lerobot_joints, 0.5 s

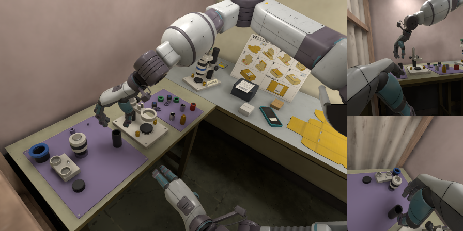R joints 130 39 -116 111 56 -49 68, 743 -55 126, 0 0 -100, 94 35 0, 51, tips 22 22 153, 33 94 154, 9 94 154. L joints 1 12 -12 141 28 -42 9, 459 18 31, 32 -60 -74, -89 9 -46, 119, tips 21 14 152, 30 -130 154, 6 -130 154. Torso joints 421. Base. Camera 402 366 636, 22 -72 -65, -91 -39 13
{"right_j1.pos": 130.4, "right_j2.pos": 39.3, "right_j3.pos": -116.0, "right_j4.pos": 110.9, "right_j5.pos": 56.0, "right_j6.pos": -49.3, "right_j7.pos": 67.7, "right_grip.pos": 43, "right_thumb_x.pos": 22.0, "right_thumb_y.pos": 22.3, "right_thumb_z.pos": 152.8, "right_index_x.pos": 33.5, "right_index_y.pos": 93.6, "right_index_z.pos": 154.1, "right_middle_x.pos": 8.5, "right_middle_y.pos": 93.8, "right_middle_z.pos": 154.0, "left_j1.pos": 0.7, "left_j2.pos": 12.2, "left_j3.pos": -11.7, "left_j4.pos": 141.0, "left_j5.pos": 28.3, "left_j6.pos": -42.3, "left_j7.pos": 9.5, "left_grip.pos": 100, "left_thumb_x.pos": 21.4, "left_thumb_y.pos": 13.5, "left_thumb_z.pos": 151.9, "left_index_x.pos": 29.9, "left_index_y.pos": -129.7, "left_index_z.pos": 153.6, "left_middle_x.pos": 5.8, "left_middle_y.pos": -130.2, "left_middle_z.pos": 154.5, "t1.pos": 420.7, "forward.pos": 0.0, "left.pos": 0.0, "turn_left.pos": 0.0}

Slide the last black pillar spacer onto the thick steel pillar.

{"right_j1.pos": 128.5, "right_j2.pos": 39.1, "right_j3.pos": -116.0, "right_j4.pos": 110.5, "right_j5.pos": 53.7, "right_j6.pos": -49.1, "right_j7.pos": 68.9, "right_grip.pos": 44, "right_thumb_x.pos": 21.0, "right_thumb_y.pos": 21.2, "right_thumb_z.pos": 153.7, "right_index_x.pos": 33.5, "right_index_y.pos": 94.5, "right_index_z.pos": 154.7, "right_middle_x.pos": 8.7, "right_middle_y.pos": 94.5, "right_middle_z.pos": 154.9, "left_j1.pos": 0.6, "left_j2.pos": 12.3, "left_j3.pos": -11.7, "left_j4.pos": 141.0, "left_j5.pos": 28.4, "left_j6.pos": -42.1, "left_j7.pos": 9.4, "left_grip.pos": 100, "left_thumb_x.pos": 21.3, "left_thumb_y.pos": 13.5, "left_thumb_z.pos": 151.9, "left_index_x.pos": 30.0, "left_index_y.pos": -129.6, "left_index_z.pos": 153.6, "left_middle_x.pos": 5.8, "left_middle_y.pos": -130.1, "left_middle_z.pos": 154.5, "t1.pos": 420.9, "forward.pos": 0.1, "left.pos": 0.1, "turn_left.pos": 0.0}
